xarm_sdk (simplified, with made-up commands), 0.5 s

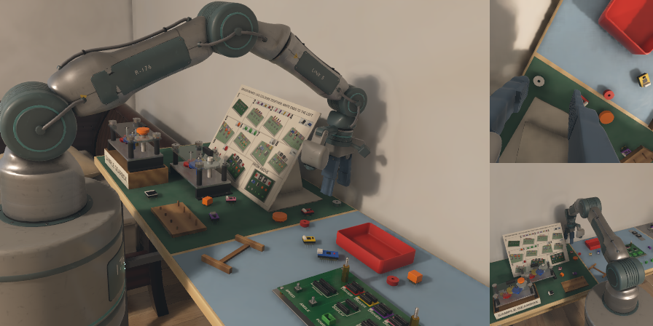R 675 267 874, -8 1 -100, -74 -67 6, 68. Base. Camera 326 -850 1363, 10 93 -35, 99 -9 5
arm.set_servo_cartesian([674.6, 266.8, 874.1, 176.8, 3.4, -48.0])
arm.set_gripper_position(644)
base.move(0.0, 0.0, 0.0)

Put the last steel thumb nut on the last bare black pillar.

arm.set_servo_cartesian([677.1, 271.2, 863.7, 177.1, 3.3, -48.0])
base.move(0.0, 0.1, 0.0)
